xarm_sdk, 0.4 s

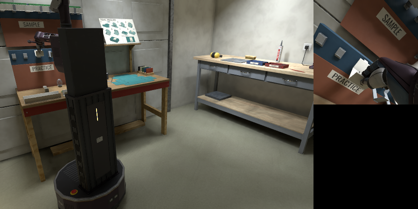R 763 -115 1091, 33 -9 -94, 87 -37 34, 0, tips 12 36 105, 20 44 106, 5 46 105, -9 36 47, -18 35 43. Base. Camera -1181 688 1301, 58 -74 -36, -79 -62 1
arm.set_servo_cartesian([763.1, -115.4, 1090.7, 160.3, -2.6, 68.1])
arm.set_gripper_position(0)
arm.move_thumb(12.2, 35.8, 104.5)
arm.move_index(20.5, 44.1, 105.9)
arm.move_middle(4.9, 46.2, 104.5)
arm.move_ring(-8.9, 35.9, 46.8)
arm.move_little(-18.3, 34.9, 42.6)
base.move(0.0, 0.0, 0.0)

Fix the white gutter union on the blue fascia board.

arm.set_servo_cartesian([762.5, -115.8, 1073.7, 160.0, -2.5, 68.1])
arm.move_thumb(24.7, 83.3, 63.3)
arm.move_index(11.6, 15.6, 87.9)
arm.move_middle(3.1, 20.0, 83.8)
arm.move_ring(-9.1, 36.1, 46.5)
arm.move_little(-17.8, 34.4, 43.4)
